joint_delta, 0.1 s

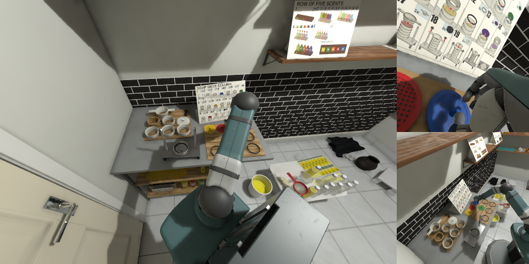R joints 62 55 89 -5 0, 387 -577 827, 3 -6 -100, 48 -88 7, 12, tips 17 28 106, 17 66 108, 7 44 75. Torso joints 649. Base. Head -39 49. Camera 1 123 1598, 51 -42 -75, -63 -77 0

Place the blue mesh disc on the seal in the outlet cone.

R500515492495502501t500500500i500500500m500500500 B500500500
